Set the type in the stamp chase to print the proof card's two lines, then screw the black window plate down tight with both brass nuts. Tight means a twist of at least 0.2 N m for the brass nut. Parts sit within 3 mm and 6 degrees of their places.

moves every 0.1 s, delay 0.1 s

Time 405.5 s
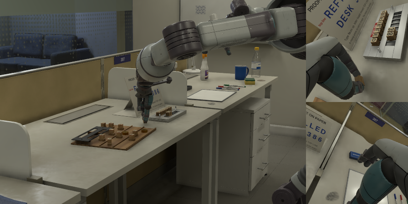C511 R581559894499600500419499559119t521486652i530630654m506630655e699557914 L490622790500600500527500404003t521458653i524425655m509444579e523526662

L516477518497487499500
L525483528495480499500
L531487535494474500500e486512534
L534490539493470501500
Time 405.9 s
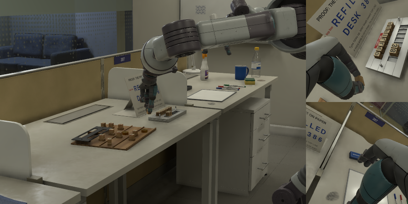C511 R581559894499600500419499559119t521486652i530630654m506630655e699557914 L497613797502600495546495411003t521458653i524425655m509444579e520527669

L537493543492467502500
L538494545492467503500e479513577
L537498542492469504500e484514583
L532503536493474504500e490512576
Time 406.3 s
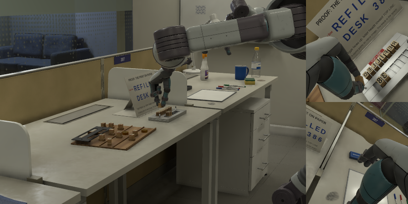C511 R581559894499600500419499559119t521486652i530630654m506630655e699557914 L512611814504599486580489441003t521458653i524425655m509444579e513533696

L525510527494482503500e496514561
L517515517496489502500e499512541
L508515508
L502511503
